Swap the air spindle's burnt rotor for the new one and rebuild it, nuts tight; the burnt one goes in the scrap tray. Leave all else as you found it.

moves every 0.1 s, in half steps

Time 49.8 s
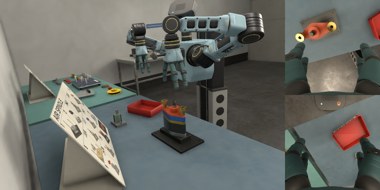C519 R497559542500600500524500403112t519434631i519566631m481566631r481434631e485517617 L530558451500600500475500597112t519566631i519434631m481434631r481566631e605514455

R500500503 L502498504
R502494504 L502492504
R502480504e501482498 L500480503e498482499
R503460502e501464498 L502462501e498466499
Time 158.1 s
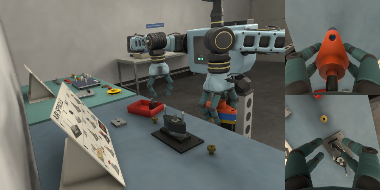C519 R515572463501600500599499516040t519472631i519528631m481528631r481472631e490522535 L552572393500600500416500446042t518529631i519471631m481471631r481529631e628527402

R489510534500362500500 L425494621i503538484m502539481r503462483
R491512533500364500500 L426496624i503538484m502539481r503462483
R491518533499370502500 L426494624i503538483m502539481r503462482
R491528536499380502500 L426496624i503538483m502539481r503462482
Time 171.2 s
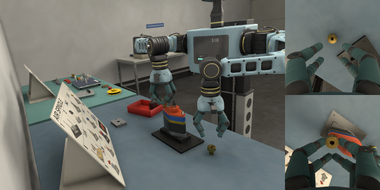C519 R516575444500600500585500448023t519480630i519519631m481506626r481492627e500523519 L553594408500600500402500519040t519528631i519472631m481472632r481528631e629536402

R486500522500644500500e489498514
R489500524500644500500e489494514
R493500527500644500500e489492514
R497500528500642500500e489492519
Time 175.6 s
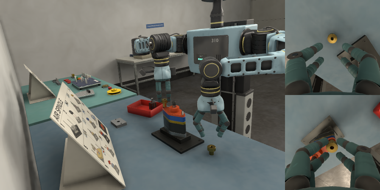C519 R518574448500600500503500600016t519484631i519516631m481516631r481484631e498525521 L553594408500600500402500519040t519528631i519472631m481472632r481528631e629537402

R500512503498456499500
hold
hold
hold
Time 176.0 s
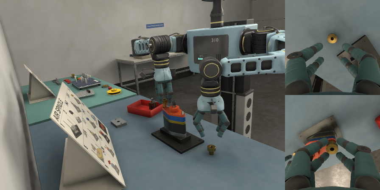C519 R518575448501600500489500599016t519484631i519516631m481516631r481484631e497526522 L553594408500600500402500519040t519528631i519472631m481472632r481528631e629536402

hold
Rt500506500i500494500m500495500r500505500
hold
Rt500506500i500494500m500495500r500505500
Rt500502500i500494500m500495500r500505500
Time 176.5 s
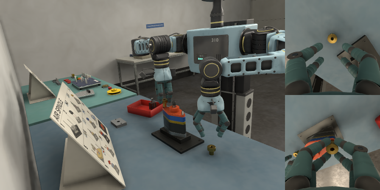C519 R518575448501600500489500599006t519489632i519511631m481511631r481489631e497526522 L553594408500600500402500519040t519528631i519472631m481472632r481528631e629536402

Rt500500499i500494500m500495500r500505500
Ri500499499m500495500r500506500
Rt500504499i500496498m500497499r500504499
Rt500509497i500489495m500491496r500510495
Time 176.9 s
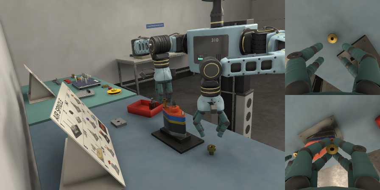C519 R518575448501600500489500599003t519490631i519509631m481508631r481492632e497526522 L553594408500600500402500519040t519528631i519472631m481472632r481528631e629536402

R500500503500508500500t500511496i500485493m500488493r500514492
R501500506500548500500t500510496i500485493m500488494
R501498506500596500500
R502498504500632500500r500512494e501496498
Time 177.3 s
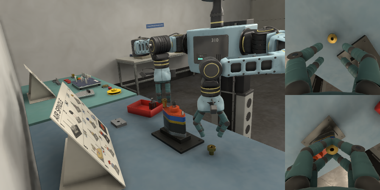C519 R518575448500600500522500598000t519494630i519506630m481506630r481493630e497526522 L553594408500600500402500519040t519528631i519472631m481472632r481528631e629536402

R500498503500648500500t499509496i500486493m500487494r500514493
R500498503500652500500t499510496i500484492m500485493r500516492
R499498504500654500500t499511494i500482490m500484491r500517490e501496498
R499498504500654500500
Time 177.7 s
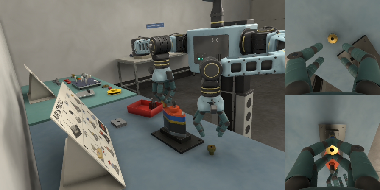C519 R518575448500600500589500545000t519496629i519504630m481506630r481494630e497526522 L553594408500600500402500519040t519528631i519472631m481472632r481528631e629536402

R499498504500654500500t499509496i500484491m500483491r500518491
R499498504500654500500e502494497
R499498504500654500500
R499498504500654500500
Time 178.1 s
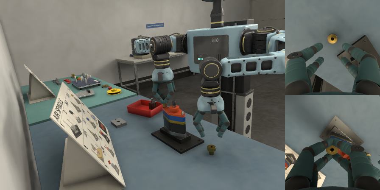C519 R518575447500600500595500470000t519497629i519504630m481506630r481494630e497525522 L553594408500600500402500519040t519528631i519472631m481472632r481528631e629536402

R498498506501654498500i500483491r500518490e502494497
R500498507501654498500
R500498507500654500500
R500498507500654500500
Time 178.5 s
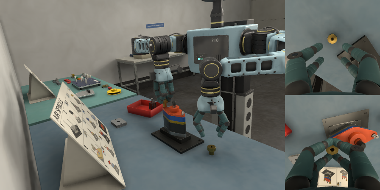C519 R518575447500600500526500403000t519497629i519504630m481506630r481495630e497524522 L553594408500600500402500519040t519528631i519472631m481472632r481528631e629536402

R500498507500654500500t499509495e501494498
R501498506500654500500
R501498506500654500500i500482490r500516491
R501498506500654500500e502492497
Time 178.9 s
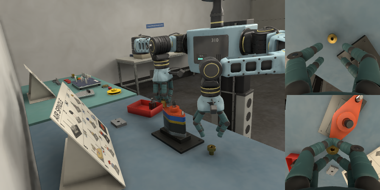C519 R518575448500600500450500413000t519497629i519504631m481504630r481497630e498523522 L553594408500600500402500519040t519528631i519472631m481472632r481528631e629536402

R501498506500654500500
R501498506500654500500
R501498506500654500500t499509496e502492497
R501498506500654500500
